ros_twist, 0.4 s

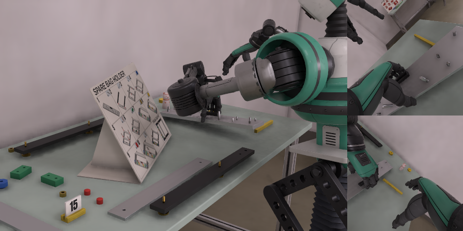R 572 -151 192, 0 -1 -100, 92 39 0, 96, tips 15 -12 123, 21 106 124, 4 106 125, -13 107 122, -28 104 102. L 542 19 49, 0 1 -100, -21 98 1, 79, tips 16 -1 125, 21 -95 126, 4 -95 126, -13 -95 122, -28 -94 107. Base. Camera -693 1178 569, 75 -59 -30, -61 -79 4

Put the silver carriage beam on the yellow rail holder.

right_twist: {linear: {x: 0.000, y: 0.000, z: 0.000}, angular: {x: 0.00, y: 0.00, z: 0.00}}
right_gripper: {position: 0.096}
right_thumb: {thumb_x: 0.000, thumb_y: 0.000, thumb_z: 0.000}
right_index: {index_x: 0.000, index_y: 0.000, index_z: 0.000}
right_middle: {middle_x: 0.000, middle_y: 0.000, middle_z: 0.000}
right_ring: {ring_x: 0.000, ring_y: 0.000, ring_z: 0.000}
right_little: {little_x: 0.000, little_y: 0.000, little_z: 0.000}
left_twist: {linear: {x: -0.168, y: -0.083, z: 0.067}, angular: {x: 0.00, y: 0.00, z: 1.14}}
left_gripper: {position: 0.064}
left_thumb: {thumb_x: 0.000, thumb_y: -0.003, thumb_z: -0.001}
left_index: {index_x: 0.000, index_y: -0.003, index_z: 0.002}
left_middle: {middle_x: 0.000, middle_y: 0.000, middle_z: 0.000}
left_ring: {ring_x: 0.001, ring_y: -0.003, ring_z: -0.001}
left_little: {little_x: 0.000, little_y: 0.000, little_z: 0.000}
cmd_vel: {linear: {x: 0.000, y: 0.000}, angular: {z: 0.000}}
